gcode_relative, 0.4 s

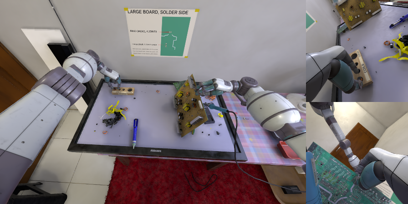R 697 -261 806, 8 80 -59, -6 60 80, 0, tips 22 52 152, 30 69 153, 8 69 153. L 905 293 651, -5 4 -100, -1 100 4, 12, tips 21 -35 153, 23 -81 155, 8 -54 93. Base. Head 0 52. Camera 231 0 1316, 62 0 -78, 0 -100 0

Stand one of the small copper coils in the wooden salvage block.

T2 G91 G1 X0.9 Y0.6 Z3.3 A0.0 B0.0 C0.0 S11.6
